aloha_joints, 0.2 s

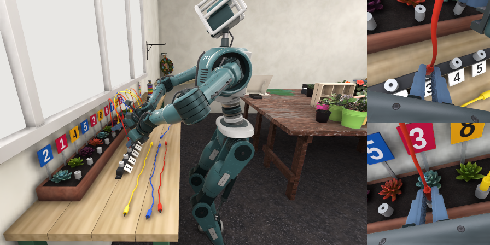R joints 69 3 -102 78 7 -74 101, 586 52 99, 88 -1 -48, -1 -100 0, 11. L joints 66 59 -99 115 28 -36 55, 477 172 65, 59 -36 -72, -51 -86 1, 11. Torso joints 430. Base. Camera 241 1014 466, -2 -94 -33, -100 2 1
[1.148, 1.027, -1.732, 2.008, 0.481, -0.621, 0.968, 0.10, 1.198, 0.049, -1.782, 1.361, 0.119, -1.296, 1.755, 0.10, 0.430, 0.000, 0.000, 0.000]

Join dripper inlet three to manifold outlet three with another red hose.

[1.135, 1.002, -1.751, 1.959, 0.509, -0.616, 0.952, 0.00, 1.175, 0.037, -1.784, 1.307, 0.150, -1.255, 1.731, 0.00, 0.429, 0.000, 0.000, 0.000]
